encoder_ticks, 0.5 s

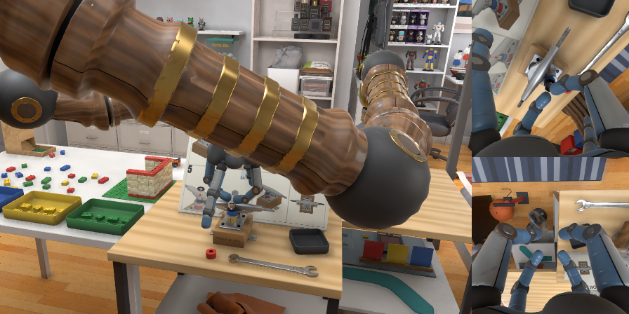R joints 72 59 -71 82 57 -102 -45, 657 -598 162, 0 0 -100, 69 72 0, 50, tips 0 -35 179, 35 0 178, 0 35 178, -35 0 178. L joints -38 60 -17 35 14 -94 127, 686 -293 107, 0 0 -100, -18 -98 0, 5, tips 0 13 162, 127 0 171, 0 -12 161, -127 0 171. Torso joints 407. Base. Camera -173 -537 543, 91 25 -34, 27 -96 2
2862,2720,1244,2977,2698,893,1537,50,0,-35,179,35,0,178,0,35,178,-35,0,178,1615,2731,1854,2444,2202,975,3498,5,0,13,162,127,0,171,0,-12,161,-127,0,171,407,0,0,2048

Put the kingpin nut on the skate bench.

2862,2720,1244,2977,2698,893,1537,50,0,-35,179,35,0,179,0,35,179,-35,0,179,1684,2645,1781,2665,2251,857,3273,0,0,9,163,146,0,157,1,-9,163,-146,0,158,407,0,0,2048
